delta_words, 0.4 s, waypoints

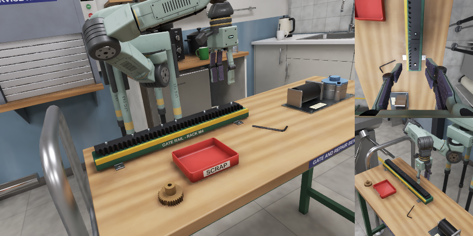R 127 161 694, 0 100 -1, -45 1 89, 56. Camera 1174, -5 37 93, 99 13 0

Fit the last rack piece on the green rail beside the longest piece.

done
